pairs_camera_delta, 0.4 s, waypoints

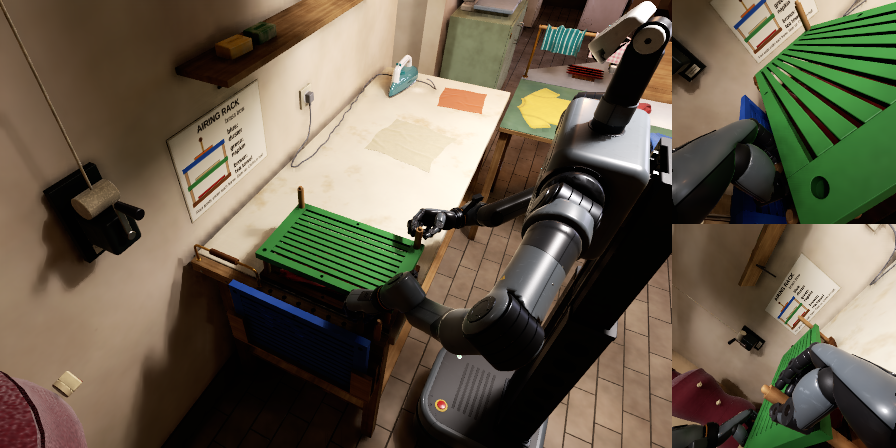R 242 24 1227, -55 57 -61, -83 -38 40, 19, tips 17 27 123, 25 62 125, 6 63 125, -14 43 57. L 67 250 1143, -1 73 69, 90 30 -32, 10, tips 16 -32 123, 25 -59 125, 6 -59 124, -14 -42 56. Base. Camera 1885, 0 -72 -69

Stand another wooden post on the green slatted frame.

R: position x=+0 y=+0 z=+0 grip=+21 thumb thumb_x=+0 thumb_y=-9 thumb_z=+0 index index_x=+1 index_y=+12 index_z=-1 middle middle_x=+0 middle_y=+12 middle_z=+0 ring ring_x=+0 ring_y=-3 ring_z=+8 | L: position x=+0 y=+0 z=+0 grip=-10 thumb thumb_x=+4 thumb_y=-26 thumb_z=-10 index index_x=-1 index_y=+16 index_z=-6 middle middle_x=+0 middle_y=+12 middle_z=-6 ring ring_x=+0 ring_y=+0 ring_z=+0 | base forward=+0 left=+0 turn_left=+0.0
